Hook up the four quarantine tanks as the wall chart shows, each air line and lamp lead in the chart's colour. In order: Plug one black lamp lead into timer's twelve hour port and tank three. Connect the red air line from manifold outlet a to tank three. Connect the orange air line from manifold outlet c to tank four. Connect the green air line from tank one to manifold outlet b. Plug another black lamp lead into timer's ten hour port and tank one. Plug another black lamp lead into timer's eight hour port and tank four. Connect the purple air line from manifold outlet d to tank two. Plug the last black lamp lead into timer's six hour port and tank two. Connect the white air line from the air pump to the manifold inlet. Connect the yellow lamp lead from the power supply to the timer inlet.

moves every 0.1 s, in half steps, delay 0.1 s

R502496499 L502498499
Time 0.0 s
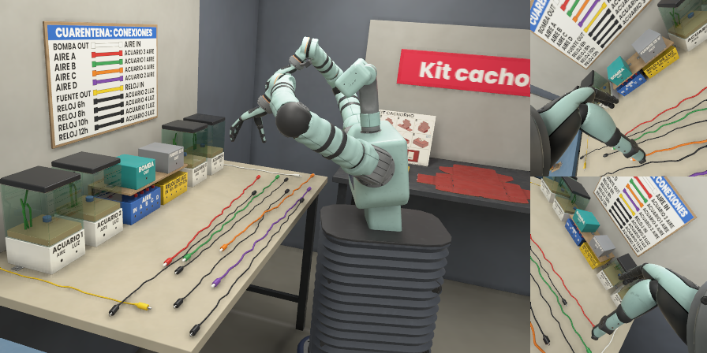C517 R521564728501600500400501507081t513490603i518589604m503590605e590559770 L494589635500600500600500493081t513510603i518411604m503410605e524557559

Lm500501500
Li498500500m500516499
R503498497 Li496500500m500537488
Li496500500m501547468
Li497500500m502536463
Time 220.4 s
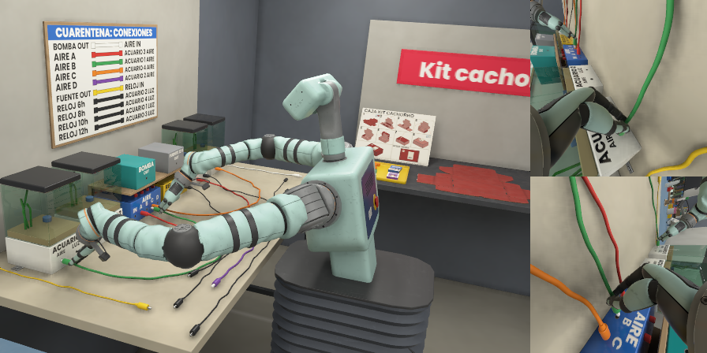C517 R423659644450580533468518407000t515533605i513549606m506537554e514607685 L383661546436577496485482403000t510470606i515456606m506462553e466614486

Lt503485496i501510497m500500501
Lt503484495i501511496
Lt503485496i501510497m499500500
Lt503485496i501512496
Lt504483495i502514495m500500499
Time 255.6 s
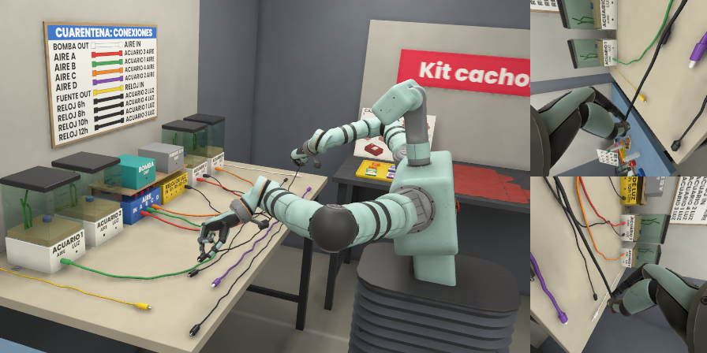C517 R547633720523571567406500533000t513531604i514546605m505538554e627585710 L474632514476571433594500467000t513469603i514453605m506463553e541592470

Rm500500501 Lm500500502
Rt500503499m500499502 Li500502499
Rt500504499i500496499 Lm500500503
Lt500497499
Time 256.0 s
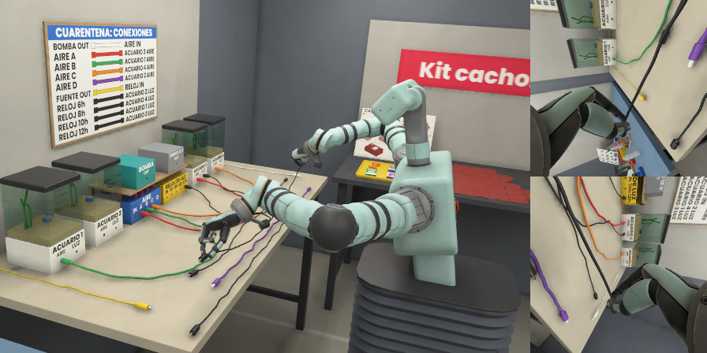C517 R547632720523571567406500533000t513531604i514547605m506537555e627585710 L475632514476571433594500467000t513469604i513453605m506463555e541592470

hold
R501498498
hold
hold
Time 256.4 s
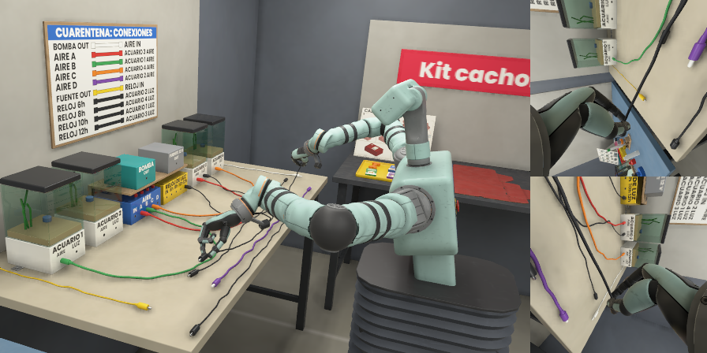C517 R547633720523571567406500533000t513531604i514546605m506537556e627585710 L475632514476571433594500467000t513469604i513452605m506463556e541592470

hold
hold
hold
hold
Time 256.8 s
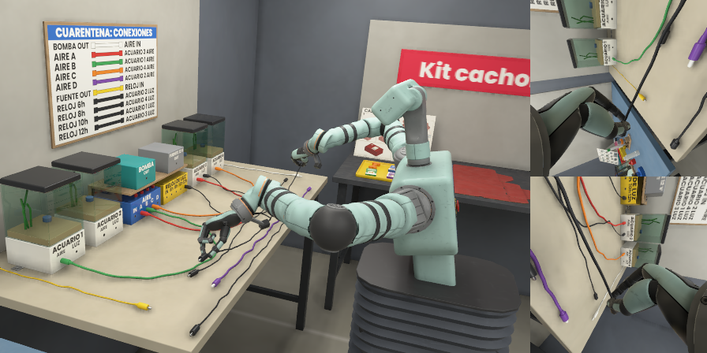C517 R547633720523571567406500533000t513531604i514546605m506537556e627585710 L475632514476571433594500467000t513469604i513452605m506463557e541592470

hold
hold
hold
hold
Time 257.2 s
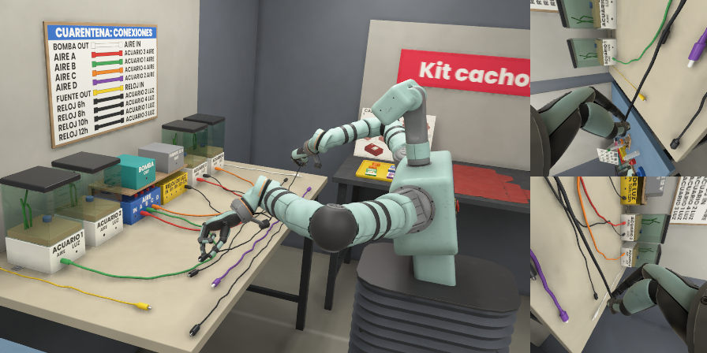C517 R547633720523571567406500533000t513531604i514546605m506537556e627585710 L475633514476571433594500467000t513469604i513452605m506463557e541592470

B502500500
B509502500
B520506500
B532509500
